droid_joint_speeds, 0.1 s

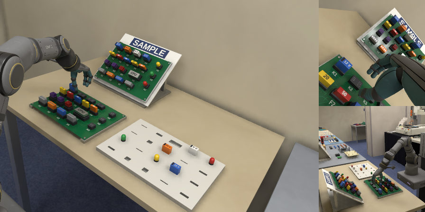R joints -28 29 3 77 -28 42 45, 573 253 61, 3 2 -100, 100 2 3, 35, tips 13 16 105, 20 62 105, 6 63 105. Torso joints 428. Base. Camera -52 -471 581, 74 43 -52, 57 -81 14

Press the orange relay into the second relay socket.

[0.50, -0.48, 0.03, 0.65, 0.31, -0.33, -0.55, 0.56, 0.000, 0.000, 0.000, 0.000, 0.000, 0.000, 0.000, 0.000, 0.000, 0.000, 0.000, 0.000, 0.00]
